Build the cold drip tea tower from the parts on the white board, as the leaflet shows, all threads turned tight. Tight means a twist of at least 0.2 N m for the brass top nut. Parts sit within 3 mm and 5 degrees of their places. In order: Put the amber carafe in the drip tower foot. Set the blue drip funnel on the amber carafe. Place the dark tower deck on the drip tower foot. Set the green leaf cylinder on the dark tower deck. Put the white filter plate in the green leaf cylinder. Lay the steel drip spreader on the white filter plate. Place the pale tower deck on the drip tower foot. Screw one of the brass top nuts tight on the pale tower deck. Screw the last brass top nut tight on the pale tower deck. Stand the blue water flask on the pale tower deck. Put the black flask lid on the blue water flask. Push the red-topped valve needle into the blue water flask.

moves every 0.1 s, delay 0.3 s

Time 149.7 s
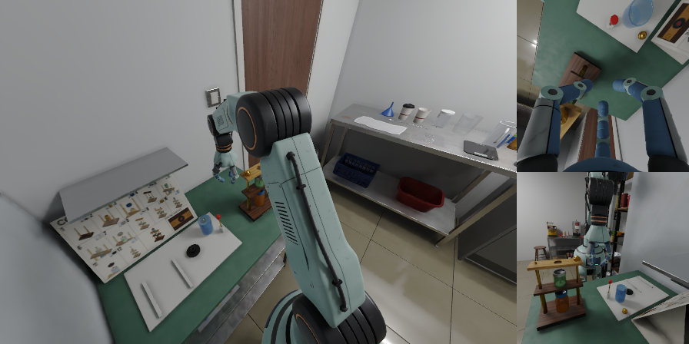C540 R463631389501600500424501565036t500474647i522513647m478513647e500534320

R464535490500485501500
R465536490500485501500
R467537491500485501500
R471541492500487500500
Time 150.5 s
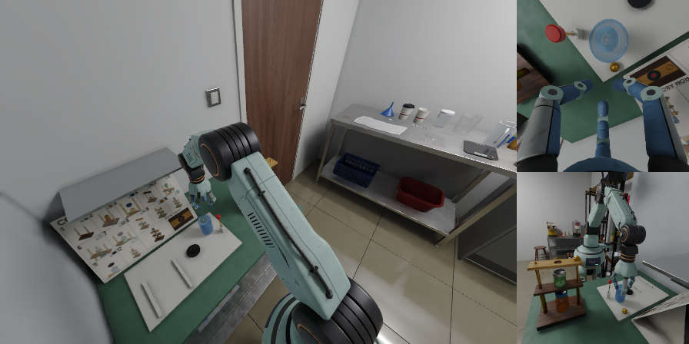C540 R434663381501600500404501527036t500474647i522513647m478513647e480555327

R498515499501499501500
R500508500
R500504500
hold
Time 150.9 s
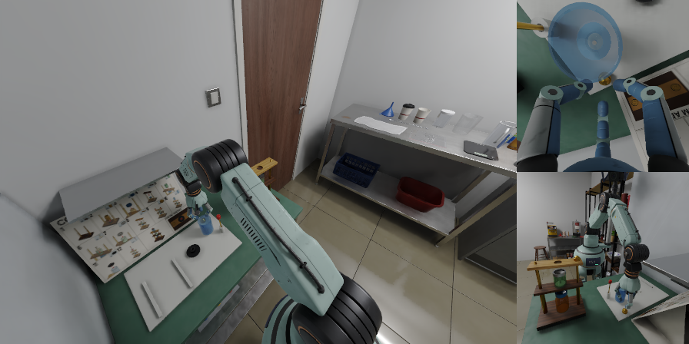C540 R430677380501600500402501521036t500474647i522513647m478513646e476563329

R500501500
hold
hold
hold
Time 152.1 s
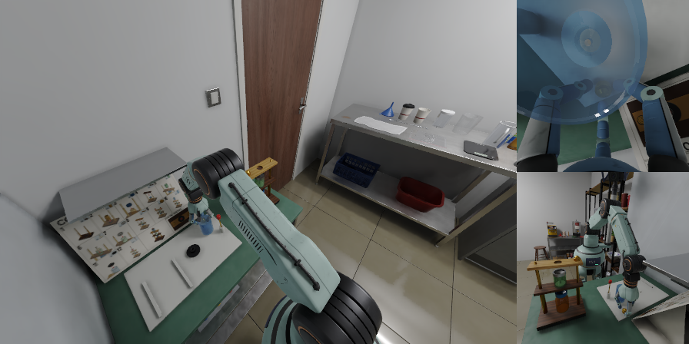C540 R429688381500600500402500520036t500474647i522513647m478513647e474570332

hold
Rt500505500i495497500m504497500
hold
Rt500506500i495497500m504497500
Rt500506500i495497500m504497500
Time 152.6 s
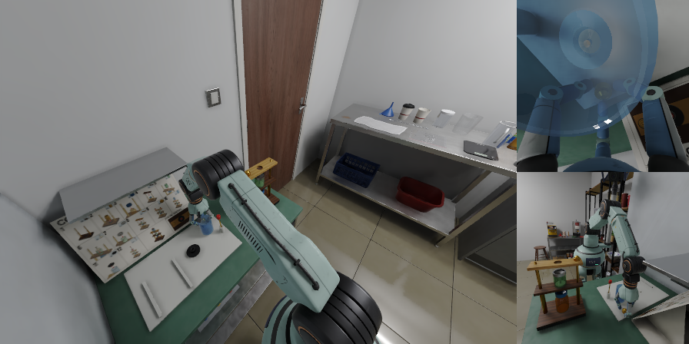C540 R429689381500600500402500520034t500475647i521513647m479513647e474570332

Rt500505500i495497500m504497500
Rt500503499i496498498m503498499
Rt500508496i489494494m511494495
Rt500513493i483490490m518490490
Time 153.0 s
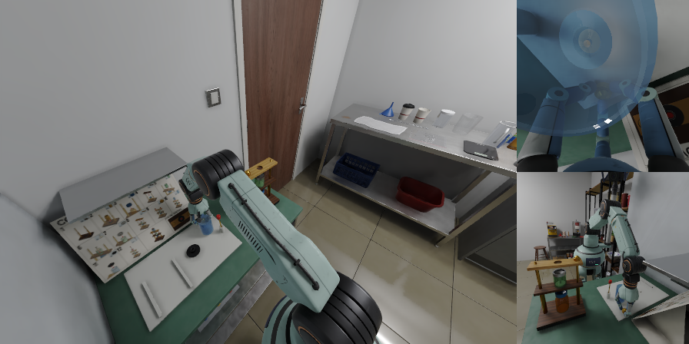C540 R429689381500600500402500520023t500481647i517510648m482510647e474570332

R500498500t500515492i481489488m520489488
R501488500m519489489
R501476501m518489489
R504463502500498500500
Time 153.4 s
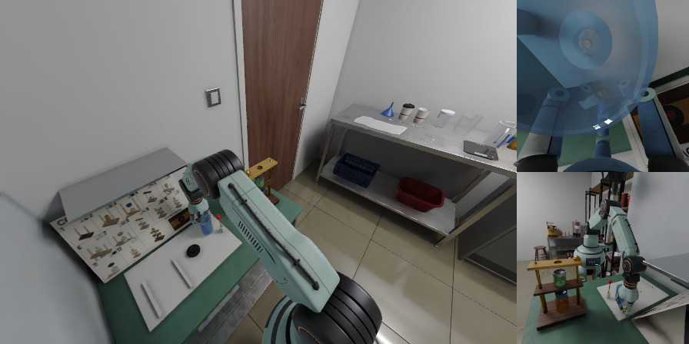C540 R429689381500600500402500520021t500483646i516509647m484510646e474570331

R508453504500495500500
R515450507500492500500
R521452510499490499500
R527456513499487499500
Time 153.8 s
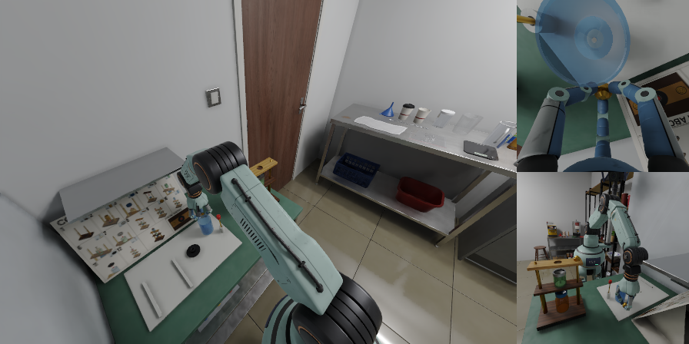C540 R431674382500600501401500517020t500483646i516509646m483510646e478560329

R530458515500484500500
R533461516500483500500
R536462517500483499500
R536463518500482499500
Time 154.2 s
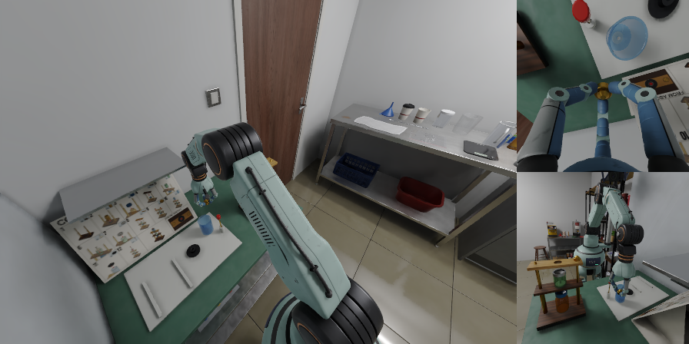C540 R442654387500600500400500497020t500483646i516509646m484510646e487548327

R535463517500482500500
R535463517500482500500
R536463517500482499500
R536463518500481499500
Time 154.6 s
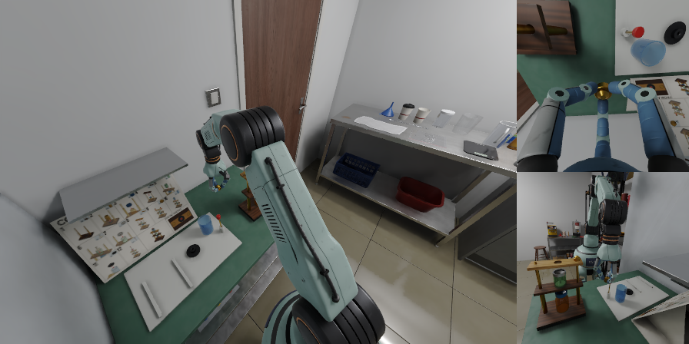C540 R458637394500600500404500471020t500483646i516509646m484510646e497539325

R536465518500482500500
R537466518501483500500
R539470519501485499500
R543478520500489499500
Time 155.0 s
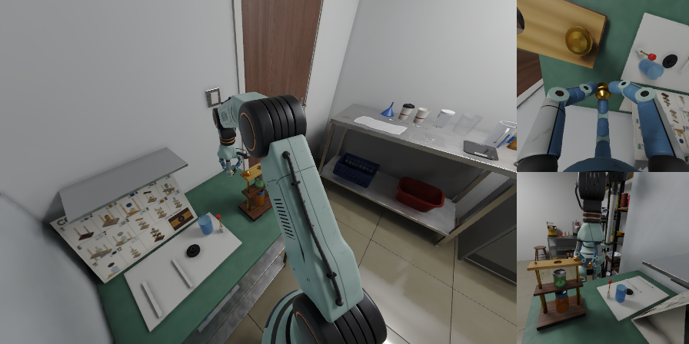C540 R474621401500600499416499446020t500483646i516509646m484510646e506535325

R546486522500493500500
R548493523
R548498523500499499500
R545502522i481491489
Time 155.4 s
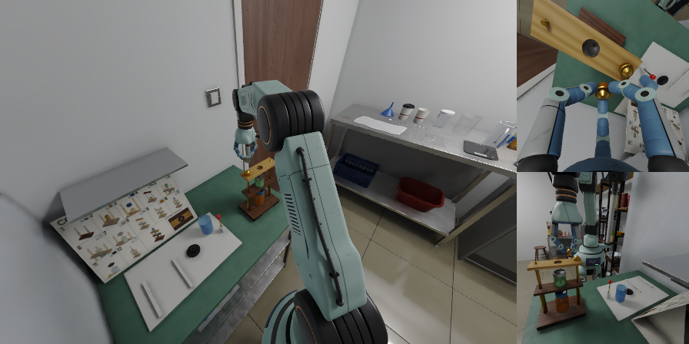C540 R492611410499600500427499432020t500483646i516509646m484510646e514534327

R539505519
R527507513
R513508506
R504506502
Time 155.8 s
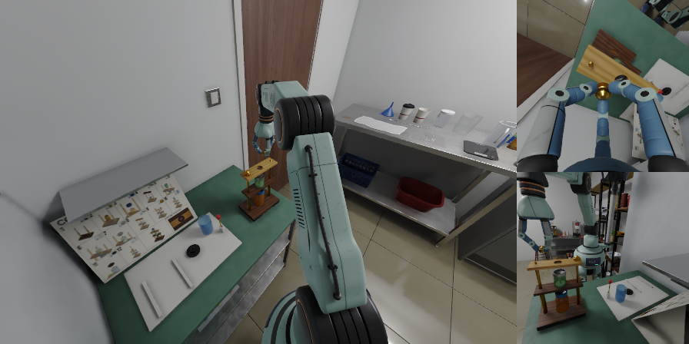C540 R512612419500600499427499431020t500483646i516509646m483510646e522539334

R501504501
hold
hold
hold
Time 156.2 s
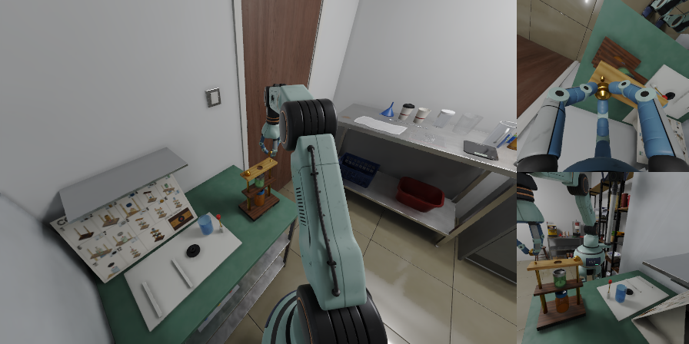C540 R515614421500600500427500431020t500483646i515509646m483510646e523540335

hold
R500500500
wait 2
R501504500
R501508500
R501508500
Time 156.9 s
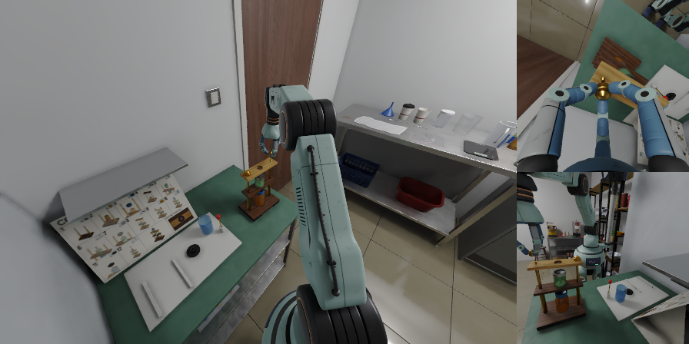C540 R516615421500600500427500431020t500483646i515509646m483510646e523540335

R500506500
R500506500
R500507500
R500507500
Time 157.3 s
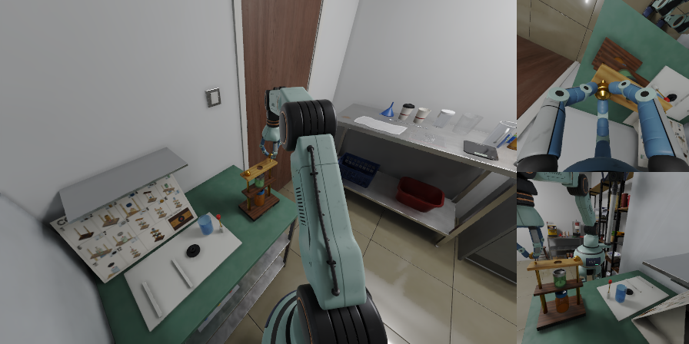C540 R516618421500600500427500431020t500483646i515509646m483510646e523541336

R500507500
R500506500i482490490m519489489
R500504500
R501502500
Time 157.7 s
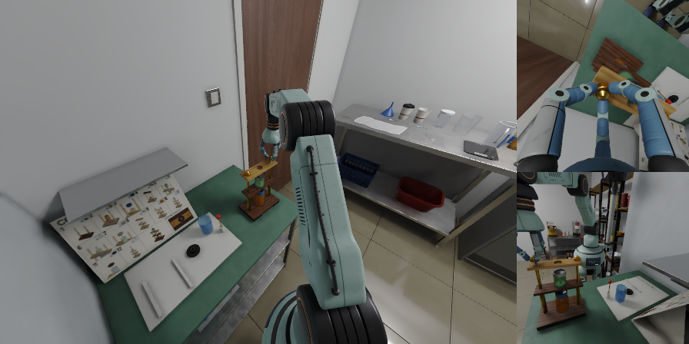C540 R516621421500600499427500431020t500483646i515509646m483510646e523541336

hold
hold
R501501500500522500500
R501501500500545500500
R501501500500553500500
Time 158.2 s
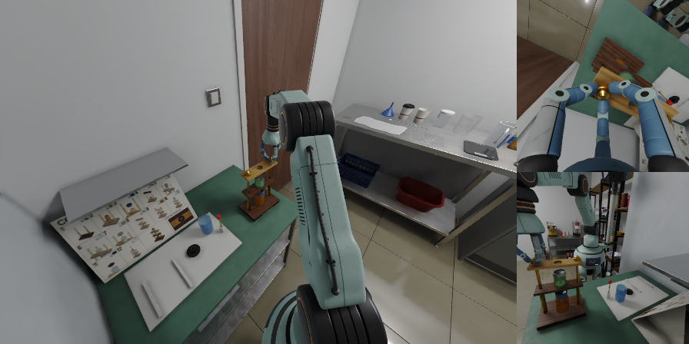C540 R516622421500600500427500431020t500483646i515510646m483510646e523541336

R501501500500553500500
R501501500499553500500
R501501501499553501500
R501501501500554500500
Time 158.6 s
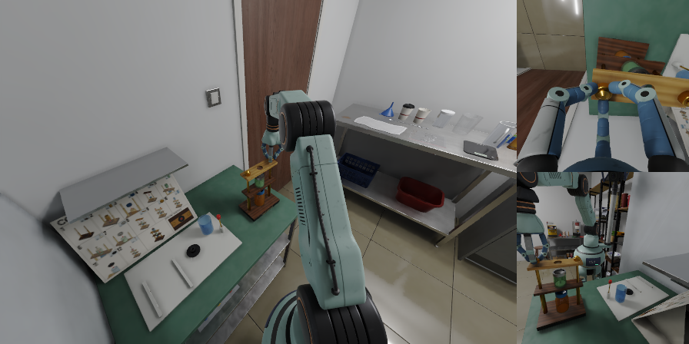C540 R516622421500600500401500487020t500483646i516509646m484510646e523541336

R501500501500554500500
R501500501500554500500
R501501501500554500500
R501501501500553500500i479492489m516487489
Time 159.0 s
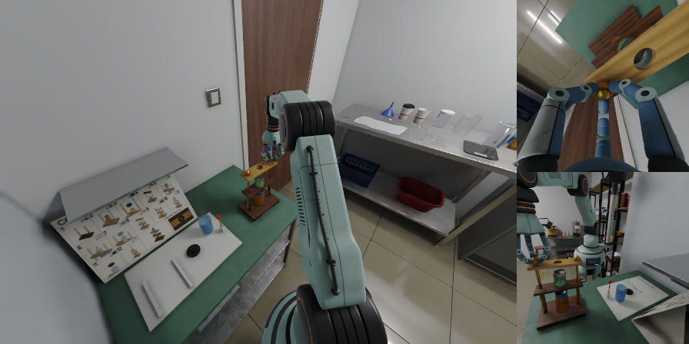C540 R516622421500600500421500561020t500483646i517509647m485511646e523541336

R501500501500554501500
R501500501500554501500
R501500501499554500500
R501500501499553500500t500514493i478493489m515488490
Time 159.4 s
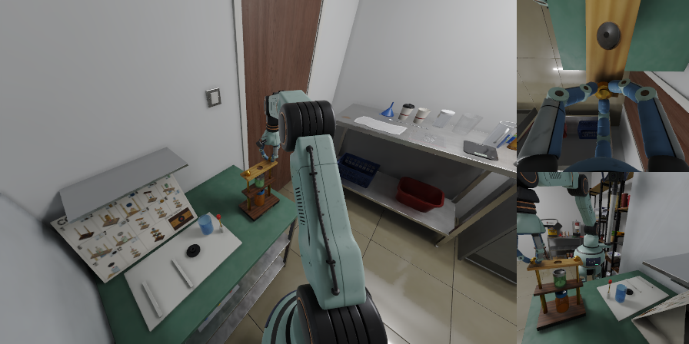C540 R516622421500600500489500599020t500483646i517508646m485510646e523541336

R501500501500554500500
R502500501500553500500
R502500500500554500500
R502500500500554500500
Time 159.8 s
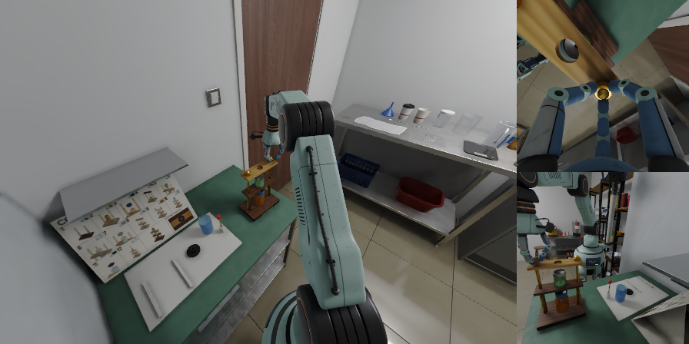C540 R516622421500600499564500577020t500482646i516508646m484509646e523542336

R502500500500554500500i480493490
R501500500500553500500
R501500500500554500500
R501500500499554500500
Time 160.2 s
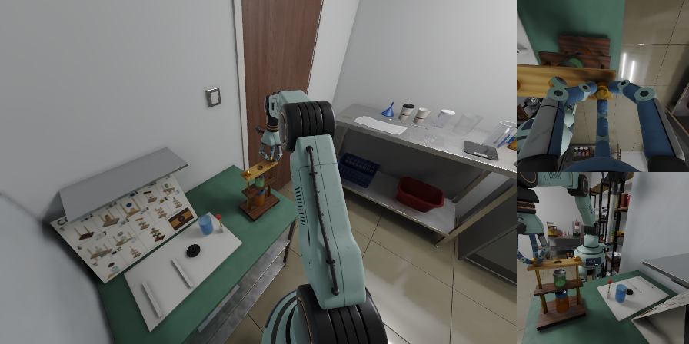C540 R516622421500600500600500508020t500481646i515508646m483508646e523541336

R501500500499553500500
R501500500500554500500t500515493i482492490m519491489
R501500499500549500500
R501500500500531500500
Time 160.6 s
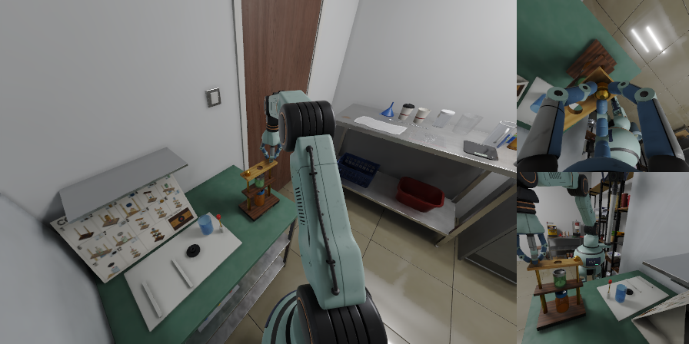C540 R516622421500600499575499434021t500482646i515509646m483508646e523542337

R501500500500511500500
hold
hold
R500500500500497500500t500511495i487493493m515492492
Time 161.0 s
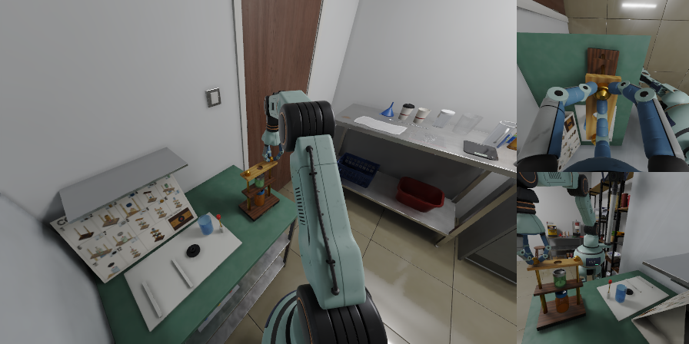C540 R516622421500600500527500404020t500482646i515509646m482509646e523541336

R500500500500491500500t500504499i495498498m505497498
R501500500500474500500t500499500i501500500m499501500
R501501500500457500500t500497500i503501500m498502500
R500501499500450500500t500496500i504502500m498503500
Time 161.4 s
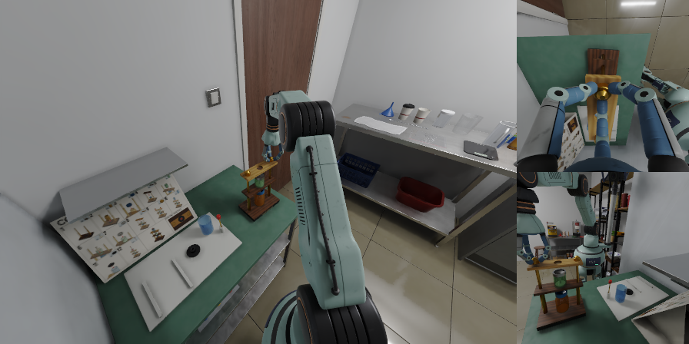C540 R516622421500600500529500404021t500482646i515510646m482509646e523541336

R500501499500448500500i503501500
R500500500501448500500t500499499m500501500
R500500500501448500500i502501500
R500500500500448500500
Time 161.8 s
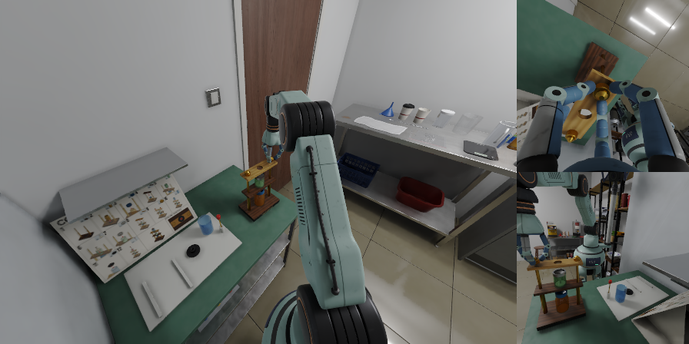C540 R516622421500600500580500439028t500478647i518511646m479511646e523542336

R500500500500448499500t500499500
R500500500500448499500
R500500500500448500500
R500500500500448500500i501500500
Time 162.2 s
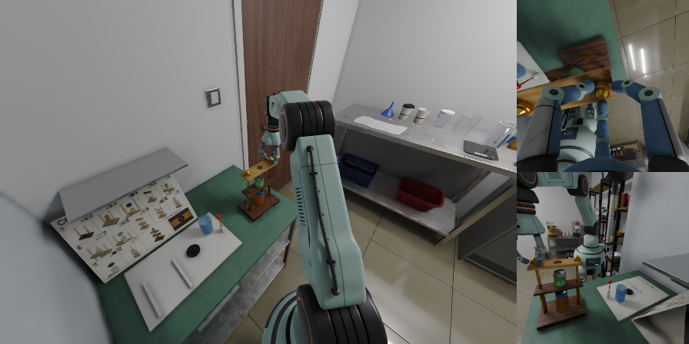C540 R516623421500600500599500513031t500477646i520512646m479511646e523542336

R500500500501448500500m500501500
R499500500500448500500
R500500500500448500500
R500501500500448500500
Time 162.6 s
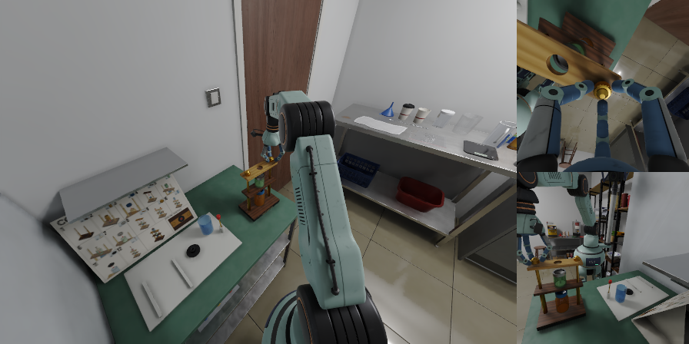C540 R516623421500600500561500579031t500476646i520512646m479511646e523541336

R500500500500448500500
R500500500500448500500
R500500500501449500500
R500500500501448499500
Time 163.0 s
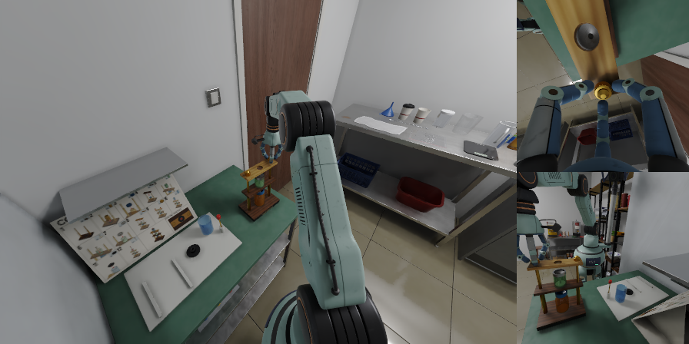C540 R516623421500600500487500599032t500476646i521512646m479512646e523542336

R500500500500448499500
R500500500500448500500
R500501500500448500500
R500500500501448500500
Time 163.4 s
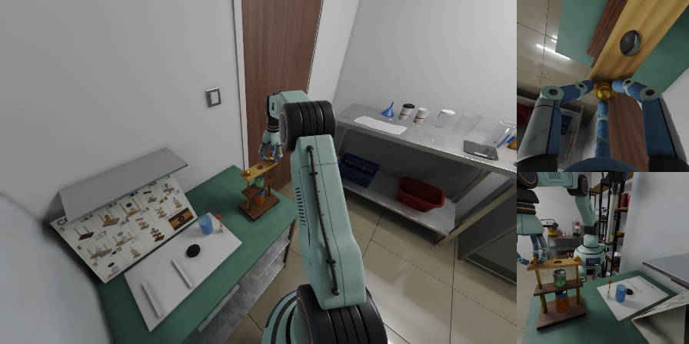C540 R516623421500600500421500561032t500476646i521512646m479512646e523542336

R499500500501448500500
R500500500500448499500
R500500500500448499500
R500500500500448500500
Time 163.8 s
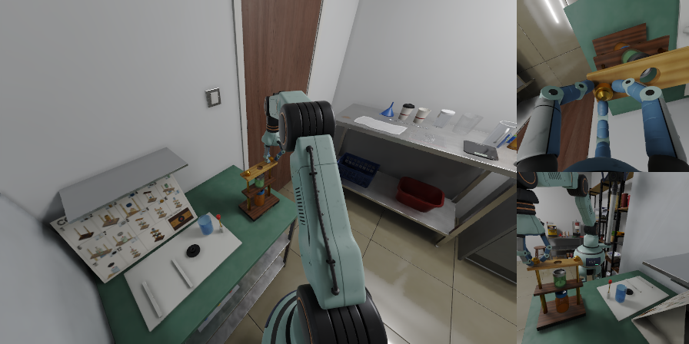C540 R516623421500600500401500487032t500476646i521512646m479512646e523541336

R500500500501448500500
R500501500501448500500
R500500500500452500500
R500500500500470500500
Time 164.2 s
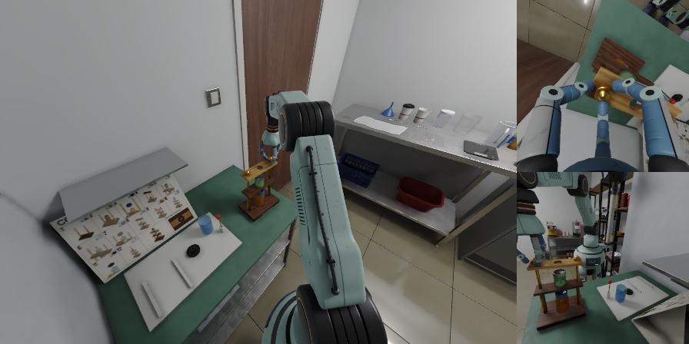C540 R516623421500600500439500421032t500476646i521512646m479512646e523542336

R500500500500489500500
hold
hold
Rt500503500i496498500m504498500
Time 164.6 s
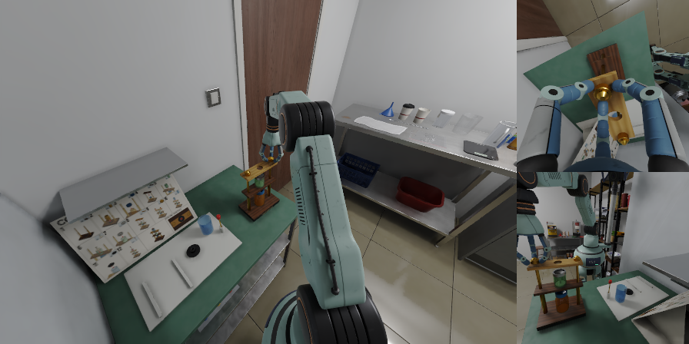C540 R516623421500600500491500400032t500476646i521512646m479512646e523542337

hold
Rt500503500i496498500m504498500
Rt500503501i496497500m499500500
Rt500503501i496497500m499500500
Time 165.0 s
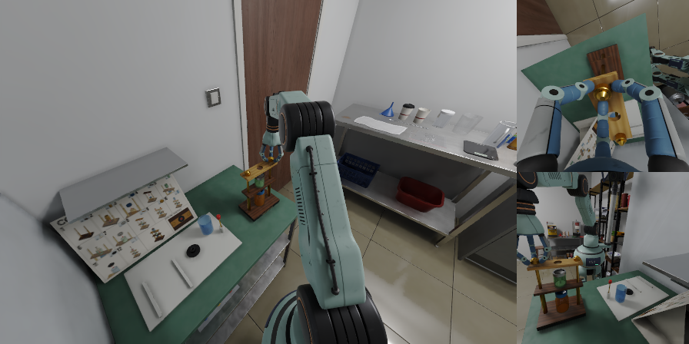C540 R516623421500600500491500400027t500478646i518511646m482511646e523542337

Rt500502500i500499500
Rt500505498i493496497m508495497
Rt500510495i486492492m515491493
R500500500500504500500t500512494i484490490m517490491
R500500500500522500500t500509496i487492493m513493494
R500500500500541500500t500509496
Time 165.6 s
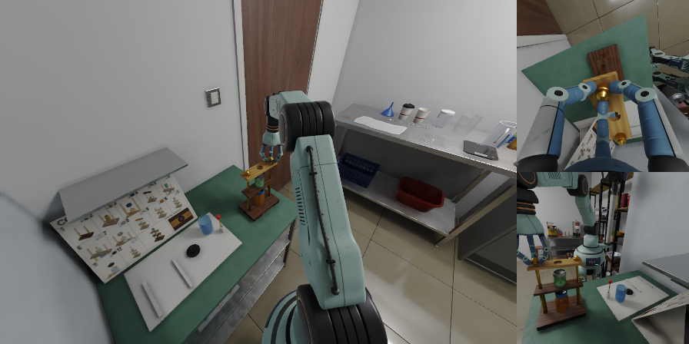C540 R516623421500600500491500400022t500481647i516509647m482510646e523542337

R500500500500550500500i487493493
R500500500500553500500t500510495i486493492m513491493
R500500501500553500500t500511494i484492491m515490492
R500500501499552500500t500512494i482490490m516489491
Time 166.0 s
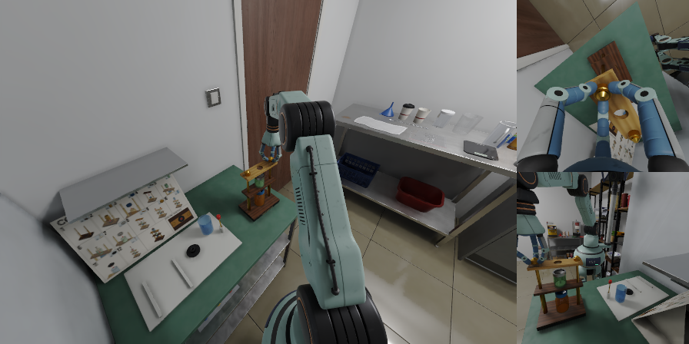C540 R516623421500600500452500412021t500482646i515509646m483510646e523541336

R500500501499553500500t500513494i481490489m517489490
R501500501500552500500
R501500501500552500500
R501500501500553501500
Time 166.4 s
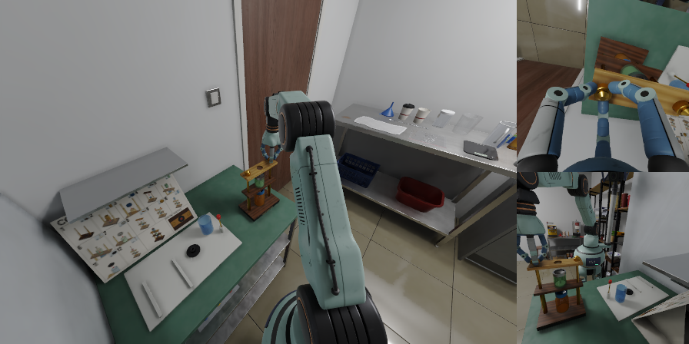C540 R516623421500600499404500473021t500482646i516509646m484510646e523542337

R501500501500553501500
R501500501500552500500m515488491
R501500501500552500500
R501500501500552500500
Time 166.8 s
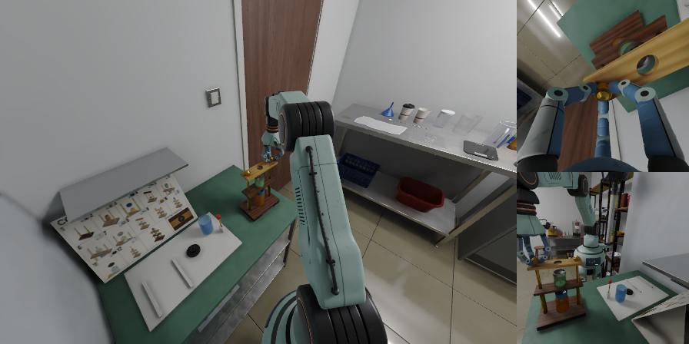C540 R516623421500600500413500550020t500482646i516508646m484510646e523542337

R501500501500553500500
R501500501500553500500
R502500500500552501500
R502500500500553501500
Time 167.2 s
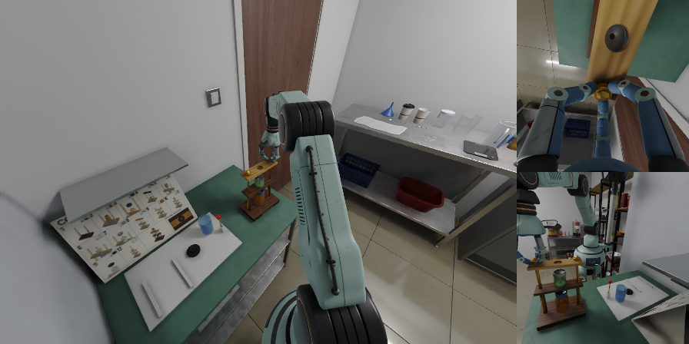C540 R515623421500600500475500597020t500482646i516508646m484510646e523542336

R501500500499552500500
R501500500499552500500
R501500500500552500500
R501500500500552500500
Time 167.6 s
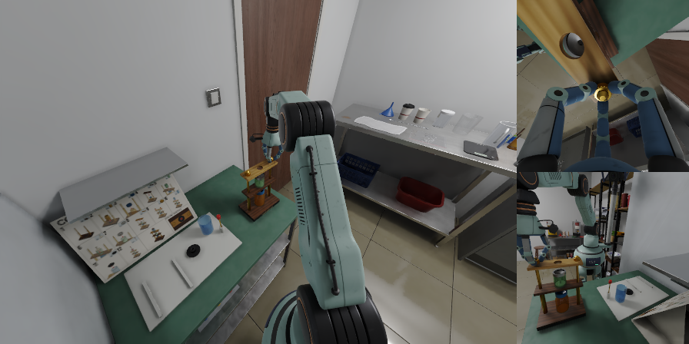C540 R516623421500600500551500586020t500482646i516508646m484509646e523542337

R501500500500552500500
R501500500500553500500
R501500500500552500500
R501500500500553501500
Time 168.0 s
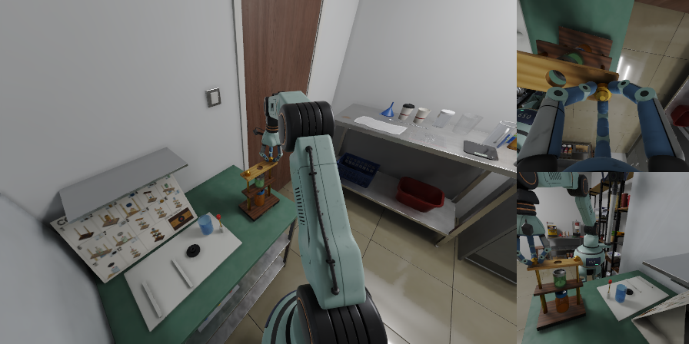C540 R516623421500600500597500525020t500482646i516508646m484509646e523542337

R501500500500553501500
R500500500500552500500
R500500500500553500500t501514492
R500500500500549500500
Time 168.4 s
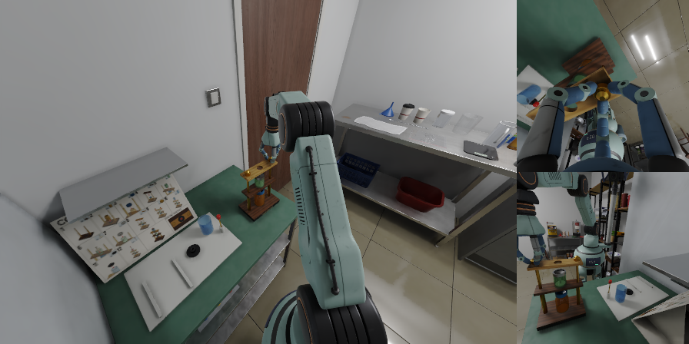C540 R516623421500600500586500448020t500481646i515508646m484509646e523542337

R500499500499530500500
hold
R500500500500502500500t501512494i485492491m513491493
Rt501509496i487494493m510492495
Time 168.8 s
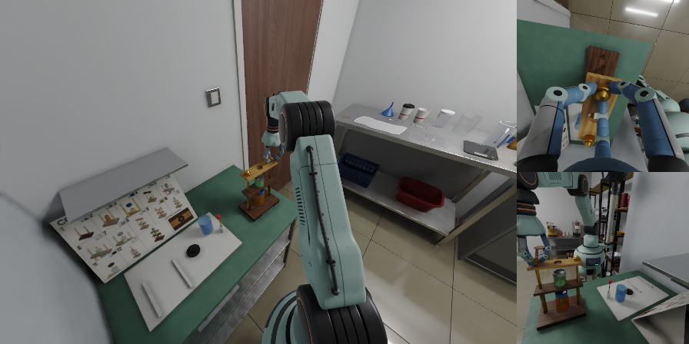C540 R516623421500600500529500404020t500481646i515508646m483509646e523542337

R500499500t501509496
Rt501510496
Rt501510496
R500500500500498500500t500505498i494497497m506496497
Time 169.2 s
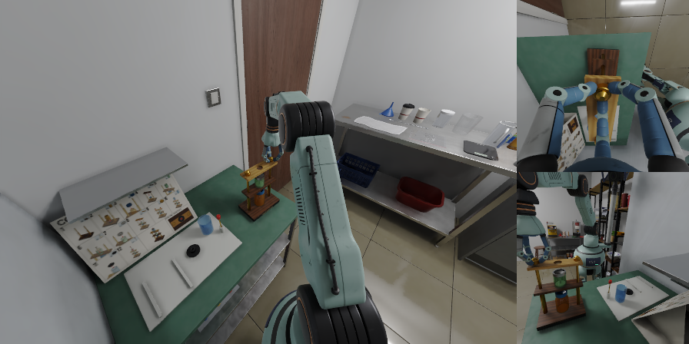C540 R516623421500600500525500403021t500481646i515508646m483509646e523542337

R500500500500496500500t500500499i500499500m501500500
R500500500500484500500t500498500i502501500m498501500
R500500500501466500500t500497500i503502500m497502500
R500500500501453500500
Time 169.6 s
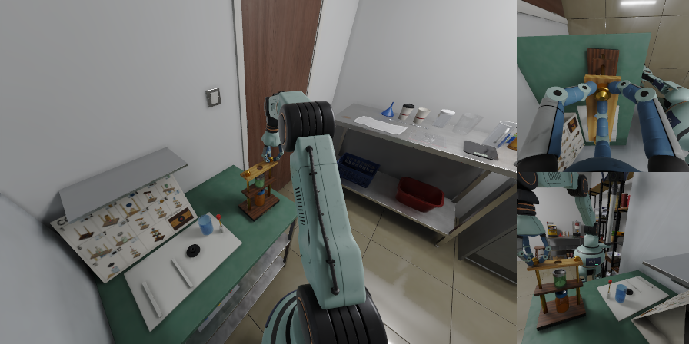C540 R516623421500600500527500404022t500481646i515509646m482509646e523542337

R500500500500449500500
R500500501500448499500i502501500m499501500
R500500500501447499500t500499500i502501500
R500500500500448500500i502501500
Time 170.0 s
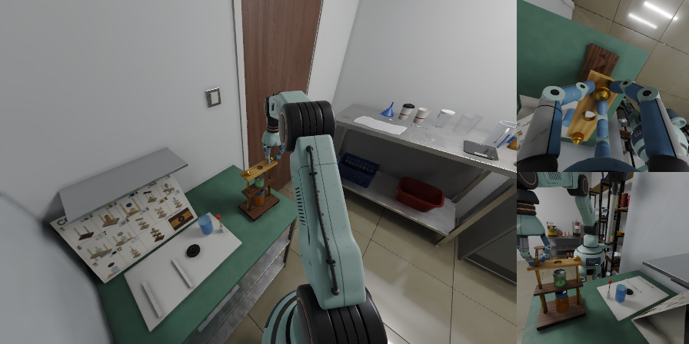C540 R516623421500600500573500431029t500478646i518511646m480511646e523542337

R500499500500449500500m500501500
R500500500500448500500t500499500
R500500500500448500500
R500500500500448500500t500499501
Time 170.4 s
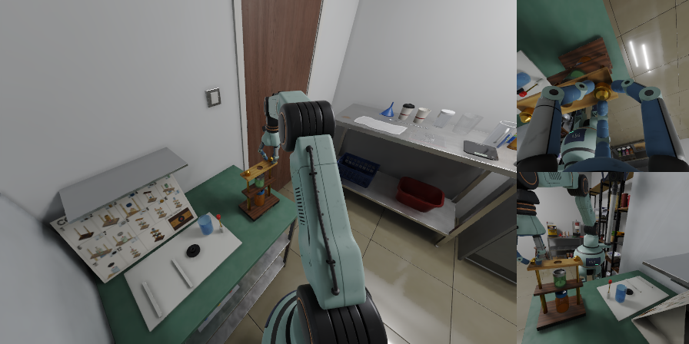C540 R516623421500600500600500504031t500477646i520512646m479511647e523542337

R500500500500448500500
R500500500500448500500
R500500500501448500500
R500500500501448500500
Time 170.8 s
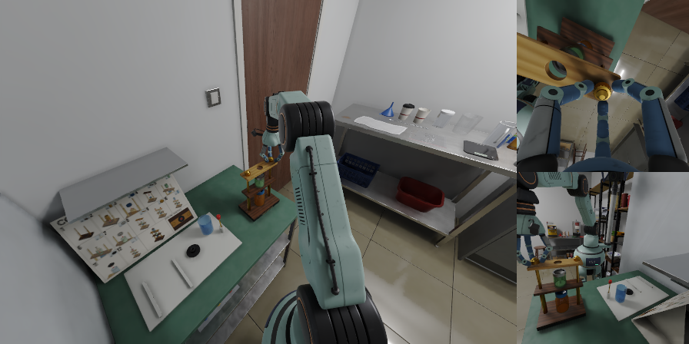C540 R516623421500600500569500573032t500476646i521512646m479512647e523542337

R500500500500448499500
R500500500500449499500
R500500500500448500500
R500500500500447500500
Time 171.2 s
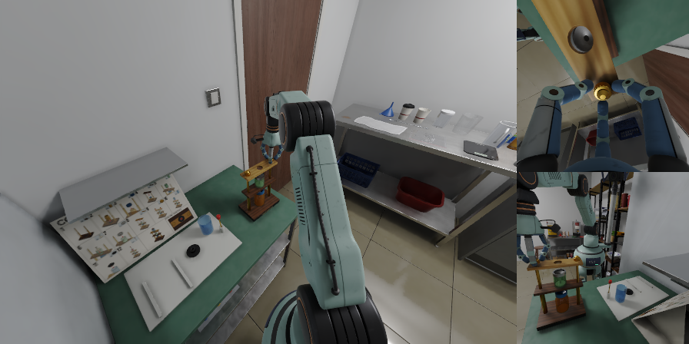C540 R516623421500600500497500600033t500475647i521512646m479512647e523542337

R500500500500448500500
R500500500500449500500
R500500500501449500500
R500500500501448499500
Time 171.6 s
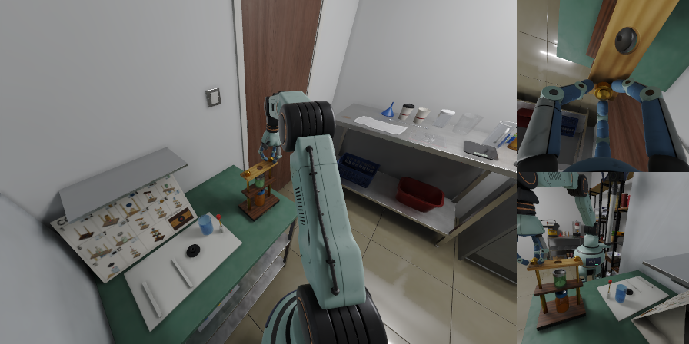C540 R516623421500600500427500568033t500475647i521512646m479512647e523542337

R500499500500448499500
R500500500500448500500
R500500500500448500500
R500500500501447500500
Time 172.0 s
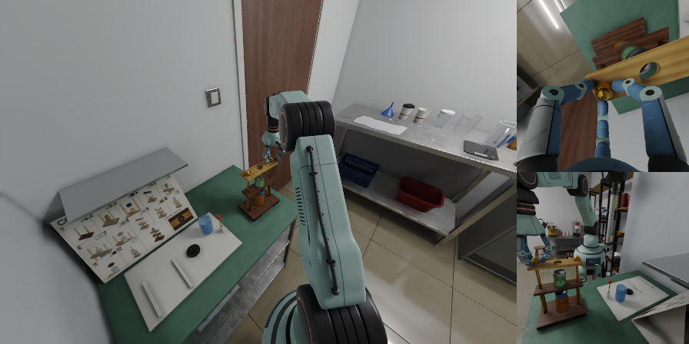C540 R516623421500600500400500497033t500475647i521512646m479512647e523542337

R500500500501447500500
R500500500500448499500
R500500500500449499500
R500500500500460500500
